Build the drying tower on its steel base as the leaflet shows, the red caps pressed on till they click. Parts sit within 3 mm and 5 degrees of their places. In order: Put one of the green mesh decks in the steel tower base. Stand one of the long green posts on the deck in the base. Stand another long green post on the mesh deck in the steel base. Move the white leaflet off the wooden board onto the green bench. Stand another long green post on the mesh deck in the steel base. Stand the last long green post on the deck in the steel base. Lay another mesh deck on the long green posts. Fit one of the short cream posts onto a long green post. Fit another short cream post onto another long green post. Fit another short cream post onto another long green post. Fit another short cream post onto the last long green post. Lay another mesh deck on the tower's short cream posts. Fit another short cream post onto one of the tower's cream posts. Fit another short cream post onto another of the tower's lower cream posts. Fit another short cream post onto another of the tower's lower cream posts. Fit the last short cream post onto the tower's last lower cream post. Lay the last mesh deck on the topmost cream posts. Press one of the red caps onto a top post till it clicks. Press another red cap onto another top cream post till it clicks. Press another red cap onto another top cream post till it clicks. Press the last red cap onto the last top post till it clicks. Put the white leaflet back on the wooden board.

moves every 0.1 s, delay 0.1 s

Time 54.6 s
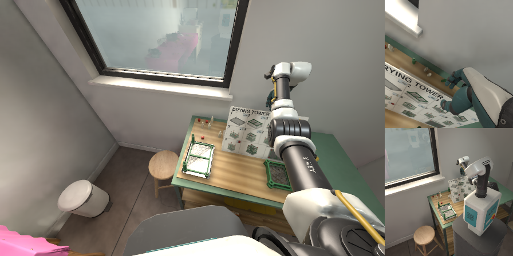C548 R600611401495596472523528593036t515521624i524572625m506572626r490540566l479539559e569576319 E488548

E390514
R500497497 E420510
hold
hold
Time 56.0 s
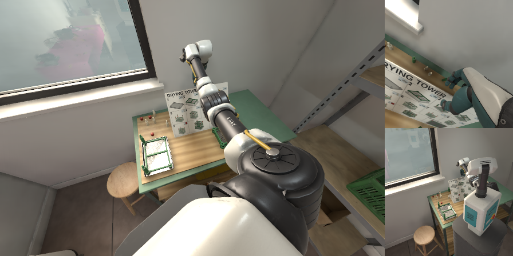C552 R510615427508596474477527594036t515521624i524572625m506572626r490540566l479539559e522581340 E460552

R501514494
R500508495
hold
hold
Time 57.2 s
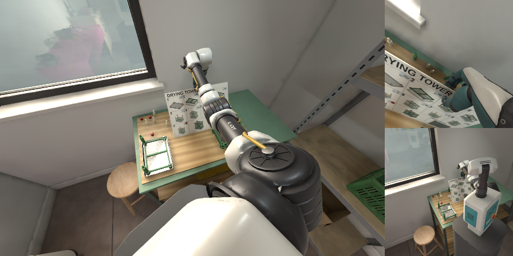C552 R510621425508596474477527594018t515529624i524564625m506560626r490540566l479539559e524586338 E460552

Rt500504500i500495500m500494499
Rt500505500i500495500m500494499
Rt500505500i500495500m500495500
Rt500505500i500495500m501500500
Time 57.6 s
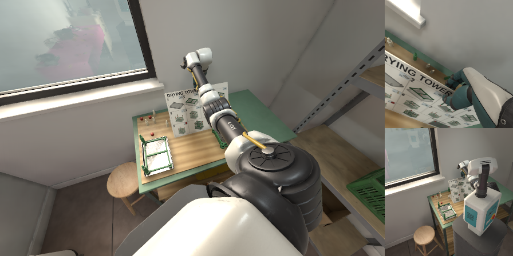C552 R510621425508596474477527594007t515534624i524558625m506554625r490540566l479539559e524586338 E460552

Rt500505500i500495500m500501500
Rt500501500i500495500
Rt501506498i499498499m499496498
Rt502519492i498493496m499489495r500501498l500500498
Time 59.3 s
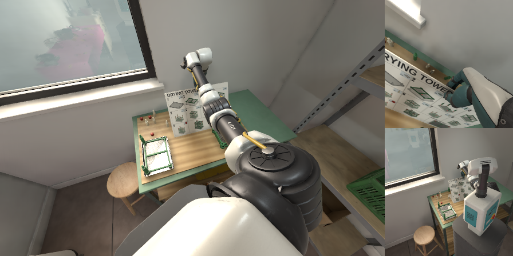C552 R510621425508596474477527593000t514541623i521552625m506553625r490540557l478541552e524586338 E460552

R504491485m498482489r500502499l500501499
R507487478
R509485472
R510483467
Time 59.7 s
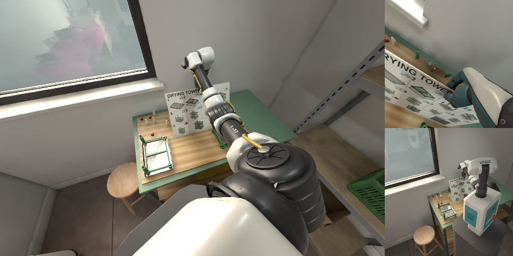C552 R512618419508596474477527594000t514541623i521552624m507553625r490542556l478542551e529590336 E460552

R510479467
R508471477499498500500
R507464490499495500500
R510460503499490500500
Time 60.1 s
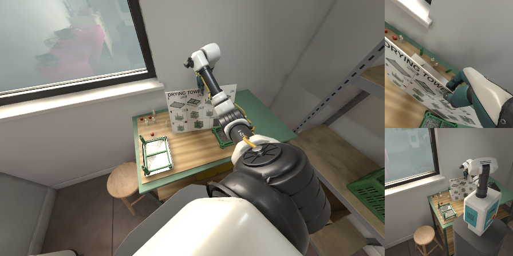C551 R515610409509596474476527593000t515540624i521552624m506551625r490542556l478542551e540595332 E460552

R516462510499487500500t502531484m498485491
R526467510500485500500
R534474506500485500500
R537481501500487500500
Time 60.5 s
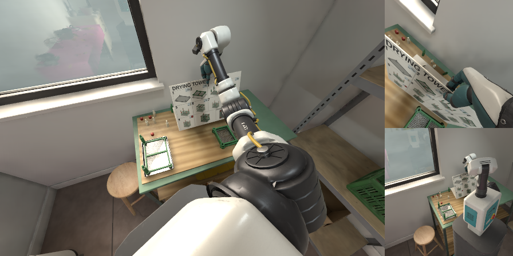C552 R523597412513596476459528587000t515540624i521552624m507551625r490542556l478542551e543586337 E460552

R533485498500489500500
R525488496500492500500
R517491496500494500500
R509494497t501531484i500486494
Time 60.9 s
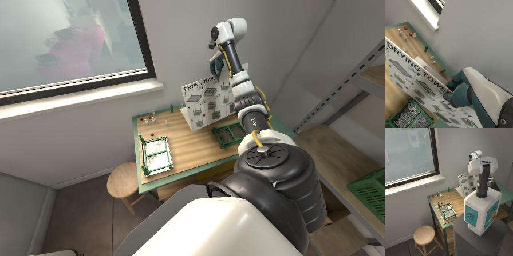C552 R535592412517596478447528580000t515540624i521552624m507551624r490542556l478542551e553580338 E460552

hold
hold
Rt500531484i496491496
Ri496494497m498484490
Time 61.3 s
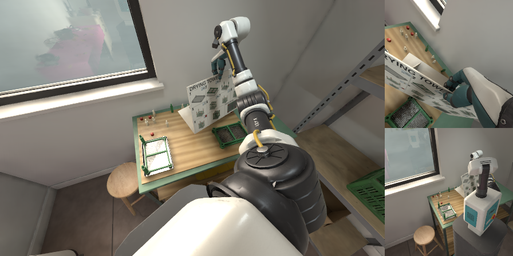C552 R537591412517596478446528579000t515539624i526550624m507552625r490542556l478542551e555578337 E460552

B499499500
Ri497491496m498483489 B497495502
Ri497489495m499483490 B494490504
B491484507
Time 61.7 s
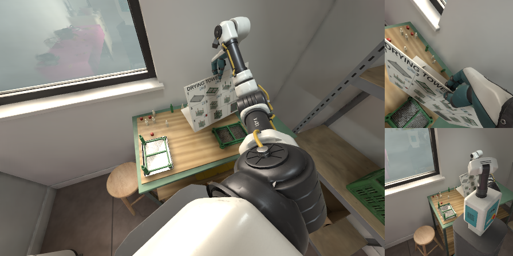C551 R537591412517596478446528579000t515540624i524553625m506551624r490542556l478542551e556578337 E460552

Ri497487494m499484491 B487480509
B484475510
B483471511
B481468513
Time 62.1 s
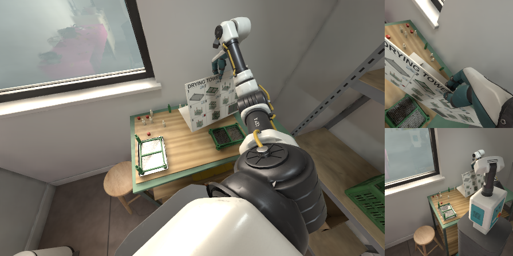C551 R538592412517596478446528579000t515540624i523553625m506552625r490542556l478542551e555578337 E460552

B480467514
B479465515
B479465514
B479465514
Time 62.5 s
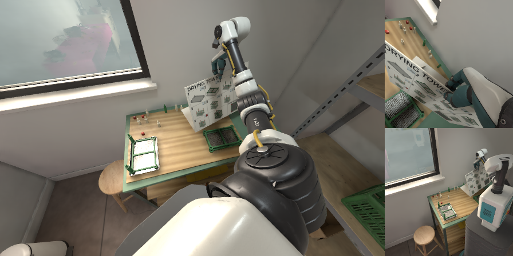C552 R537592412517596478446528579000t515540624i523553625m506551625r490542556l478542551e554578337 E460552

B480467514
B481469513
B483472512
B485476510
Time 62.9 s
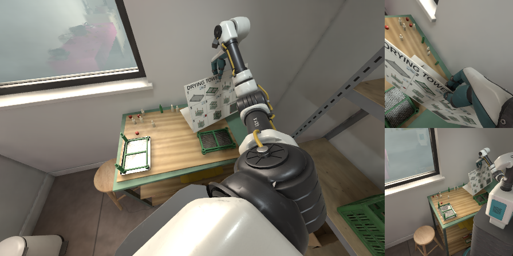C552 R537591412517596478446528579000t515540624i523553625m506551625r490542556l478542551e553578337 E460552

B488481508
B491486506
B495491504
B498496502
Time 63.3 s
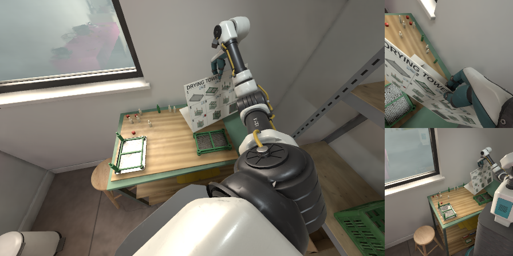C552 R536591412517596478446528579000t515540624i523553625m506551625r490542556l478542551e554579337 E460552

B498497501
B495494502
B491488505
B487484507
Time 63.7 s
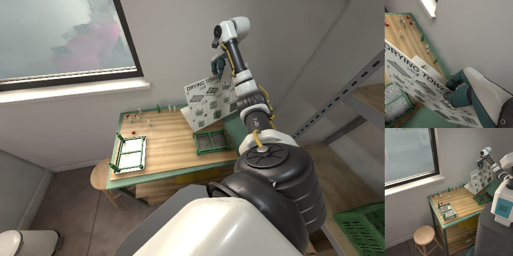C552 R537591412517596478446528579000t515540624i523553625m506551625r490542556l478542551e556579337 E460552

B483479509
B480476510
B478473512
B477471513
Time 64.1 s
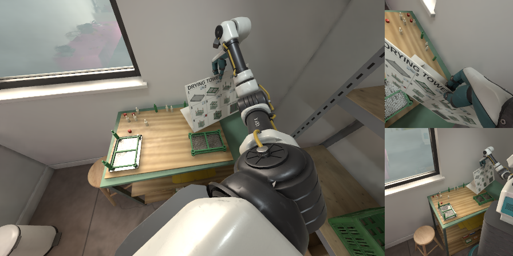C552 R538592412517596478446528579000t515540624i523553625m506551625r490542556l478542551e555578337 E460552

Rt500530485m499484490 B476468514
B475467514
B474468514
B475469513
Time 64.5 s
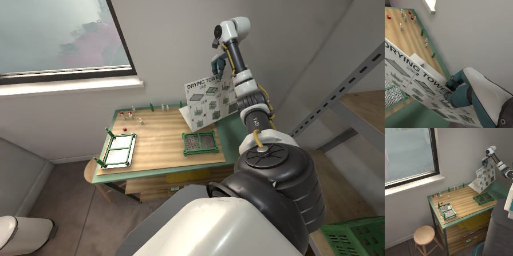C552 R537592412517596478446528579000t514540624i523553625m505552625r490542556l478542551e554578337 E460552

B476469513
B478472512
B480475511
B483479509
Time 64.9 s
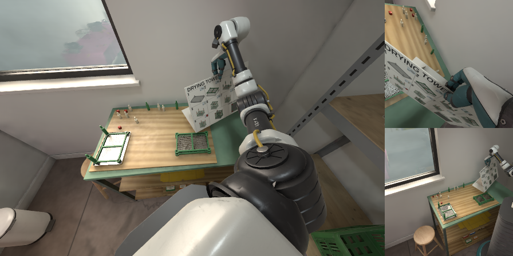C552 R537592412517596478446528579000t514540624i523553625m505551625r490542556l478542551e553578337 E460552

R498497498500499500500 B486483507
B489487505
B493492504
hold
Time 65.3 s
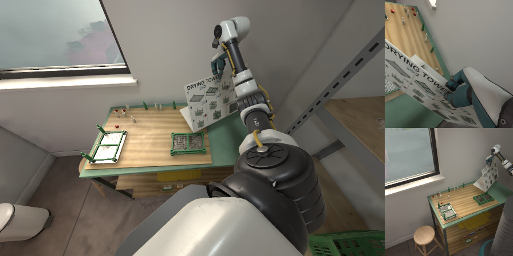C552 R537591412517596478445528579000t514540624i523553625m505551625r490542556l478542551e554578337 E460552

hold
R497498499
hold
hold
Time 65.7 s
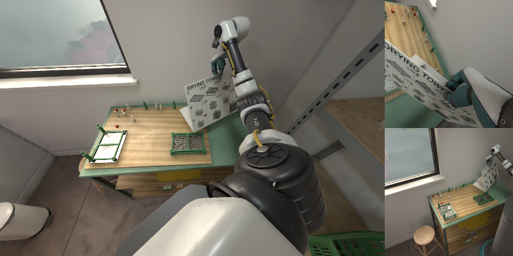C552 R537591412517596478445528579000t514540624i523553625m505551625r490542556l478542551e556578337 E460552

hold
hold
hold
hold
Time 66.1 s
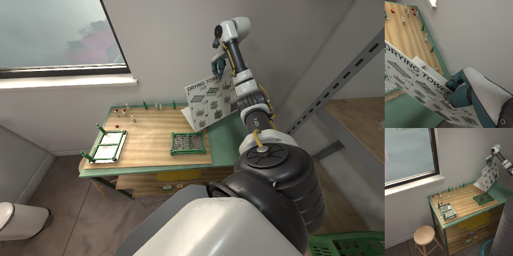C552 R537592412517596478445528579000t514540624i523553625m505551625r490542556l478542551e555578337 E460552

hold
R503497498500498500500
R506497497500496500500
R510498497500493500500
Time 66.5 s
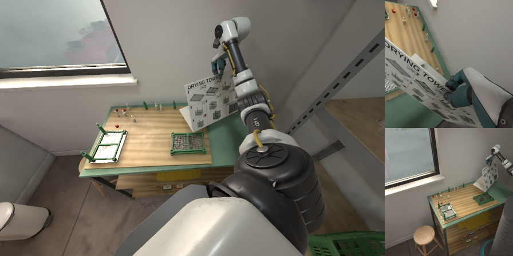C552 R538592412517596478444528578000t514540624i523553625m505551625r490542556l478542551e556578337 E460552

R512498497500491500500
R514498497500488500500
R517498496501486500500
R519499496501486500500
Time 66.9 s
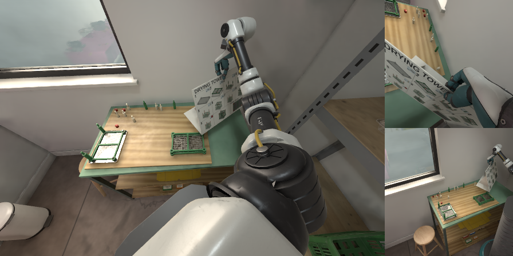C552 R543592412520596481433528569000t514540624i523553625m505551625r490542556l478542551e559576337 E460552

R521500496500486500500
R521501496500485500500
R521501496500485500500
R521502496500485499500
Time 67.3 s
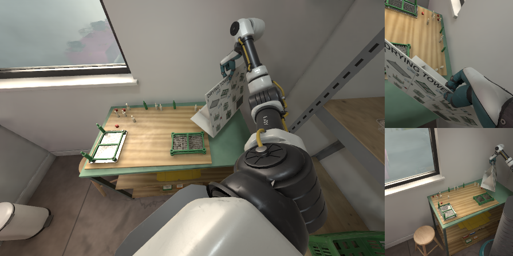C552 R551593412523596486421527554000t514540624i523553625m505551625r490542556l478542551e564573336 E460552

R521503497500486500500
R520506497500485500500
R520508497500485500500
R518511497500485499500
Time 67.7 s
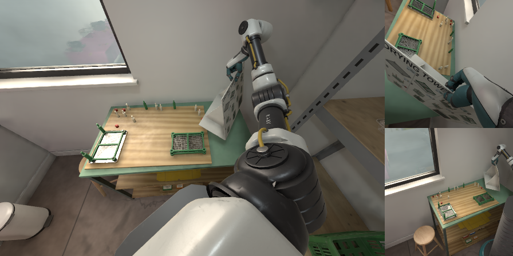C552 R560596412526596491411527537000t514540624i523553625m505551625r490542556l478542551e566571336 E460552

R517513498500486499500
R515515498501486499500
R514517498501486500500
R512518498500487500500
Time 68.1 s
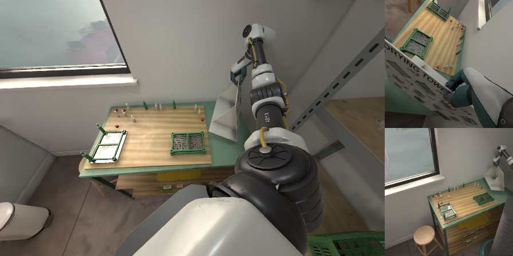C552 R567602412528596497406528518000t514540624i523553625m505551625r490542556l478542551e564569337 E460552

R510517497500489500500
R506514497500492499500
R504511496500494499500
R501505496
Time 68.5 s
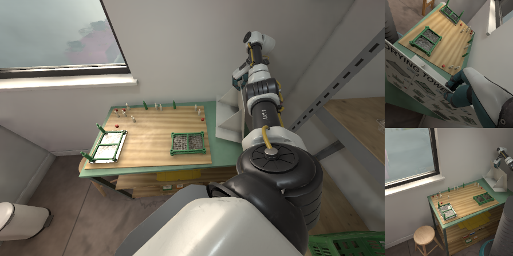C552 R571610413528596500404528505000t514540624i523553625m505551625r490542556l478542551e559567340 E460552

hold
Rt499530485i498488495
hold
hold
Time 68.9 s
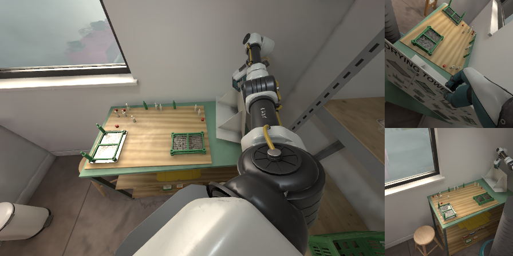C552 R572612413528596500404528503000t514540624i523553625m505551625r490542556l478542551e557565341 E460552

hold
R500498494501498500500i498490495
R501498494501496500500
R503499493501494500500
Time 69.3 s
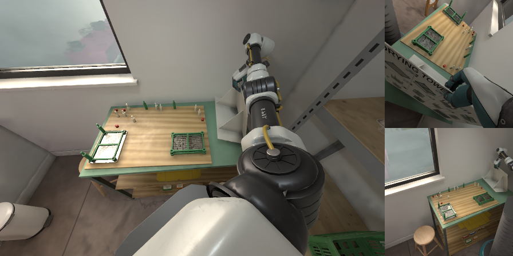C552 R572612413528596501404528501000t514540624i524552624m505551625r490542556l478542551e557565340 E460552

R502500494501494500500t500530484i497491496
R501503494500495500500
R497507494500497500500
R491509494
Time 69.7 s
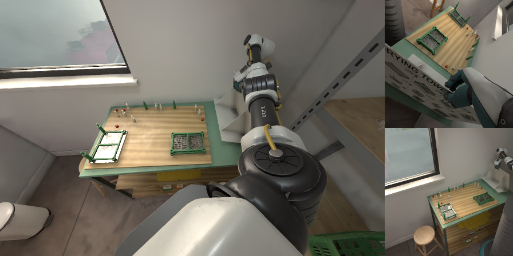C552 R573614412527596503404527494000t514540624i524552624m505552625r490542556l478542551e556563341 E460552

R487509495
R484506495
R482504495
R482503495
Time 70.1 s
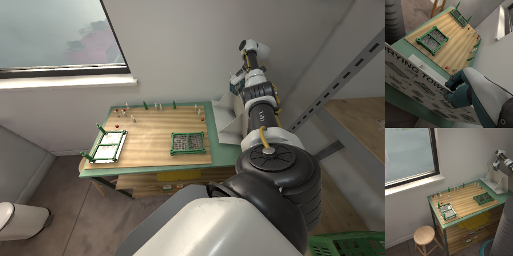C552 R568618412528596504404528494000t514540624i524553624m505552625r490542556l478542551e557570339 E460552

R482504495
R482504495
R482505496
R483506496
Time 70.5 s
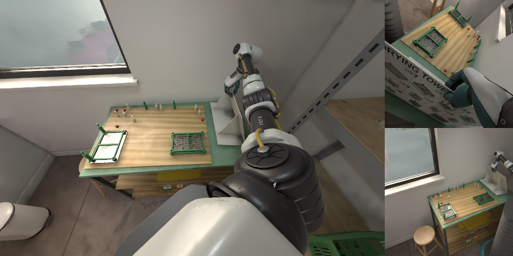C552 R562620412528596504404528494000t514540623i524553624m505552625r490542556l478542551e559575337 E460552

R483506496t500529485i497489495m499483489
R485506496
R488504497
R493502497
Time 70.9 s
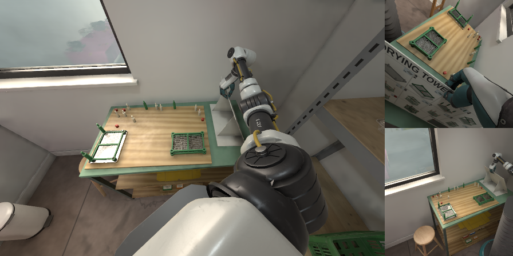C552 R555623412528596504404528494000t514541623i524553625m506552625r490542556l478542551e558579336 E460552

hold
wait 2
Rt500515494i498494498m499490495
Rt500499500i500499500m500499500
Rt500498500i500502500m500502500
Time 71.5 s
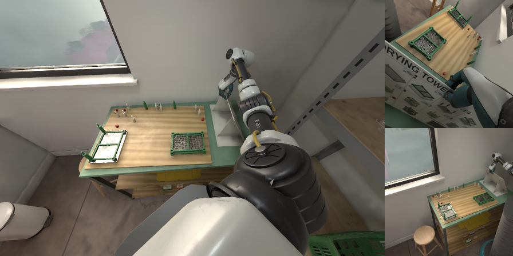C551 R554624412528596504404528494000t514541623i524553625m506552625r490542556l478542551e558580336 E460552

R499498498t500496500i500504500m500504500
Rt500490500i502512501m500513500r500499502l500499501
Rt500486500i500515500m500516499r500497503l501497503
Rt500489501i499510500m500511500r500498506l500499504
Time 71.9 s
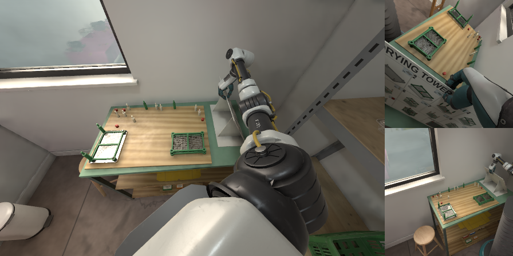C552 R554624412527596504404528494007t514536624i525558625m506558626r490542556l478542551e557580336 E460552

Rr500499504l500499503
Rt501499500r500500503l501499506
Rt501500500m500499500r500500502
Rr500500502
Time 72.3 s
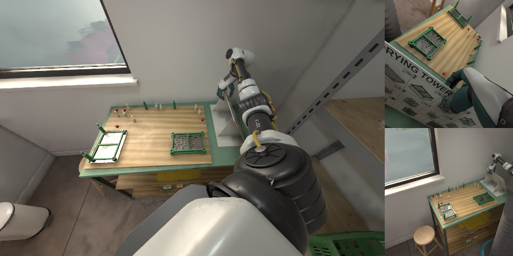C551 R554624412527596504404528494029t514525624i524568625m507569626r490540561l478540556e557580336 E460552

Rr500500502
R498492497t500498500i500502500m500502500r500500502
R495481496r500500502
R490473496501502500500t500498500i500502500
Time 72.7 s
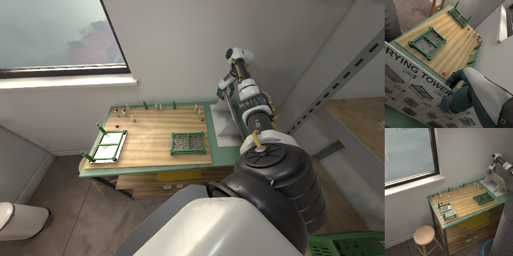C552 R554624412527596504404528494029t515525624i524569625m507569626r490540564l479539559e557579336 E460552

R483471497501506501500m500501500r500500501
R475474498501511502500
R467476498501516502500
R461480497502518502500
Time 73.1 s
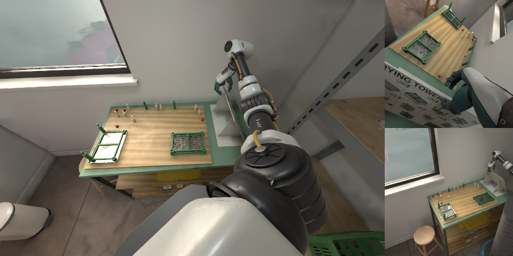C551 R547613412527596503404527502033t515523624i524571625m507571626r490540565l479539559e558579336 E460552

R458483495502519502500
R457487493502519502500
R456489490502519502500
R455490489503518502500
